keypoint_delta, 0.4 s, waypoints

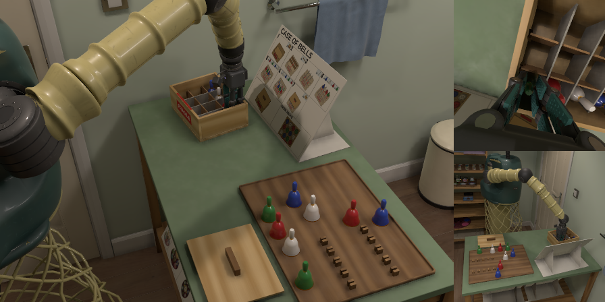R -18 1043 1564, 0 100 0, -46 0 89, 20. Base. Camera 1125, -2 62 78, 100 4 0

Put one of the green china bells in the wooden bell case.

R501465499502499495497499503 B500500500
